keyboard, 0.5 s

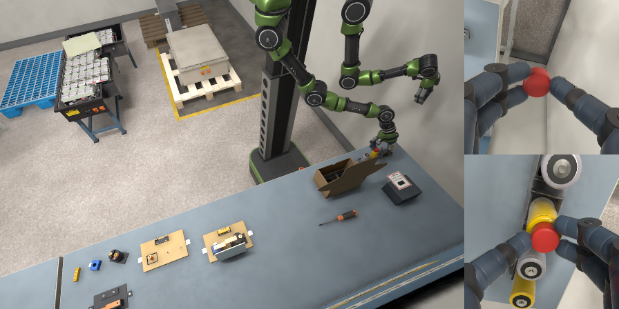R 728 1093 765, 0 100 0, -64 0 77, 17, tips 0 -16 145, 12 19 147, -12 18 147. L 980 949 984, 13 97 -22, 87 0 49, 15, tips 0 15 146, 12 -17 147, -12 -18 147. Base. Camera 1196, -6 82 58, 100 7 0

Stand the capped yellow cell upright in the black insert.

R> d1 r21 x15 L> a12 f9 s16 i1 e2 j1 x15
